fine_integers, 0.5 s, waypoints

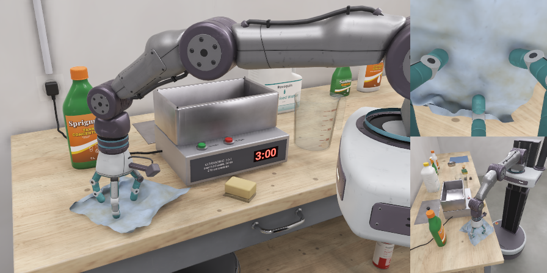R 572 -10 14, 5 0 -100, 51 86 3, 62, tips 0 -38 124, 33 19 123, -32 19 123. Camera 165 571 461, 31 -86 -40, -94 -34 -1
57221,-959,1360,8255,29769,189,6240,0,-3812,12351,3301,1906,12303,-3244,1873,12332

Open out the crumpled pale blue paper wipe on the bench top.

57786,-999,1309,8099,29219,384,8861,0,-5465,12237,4796,2769,12277,-4325,2501,12340
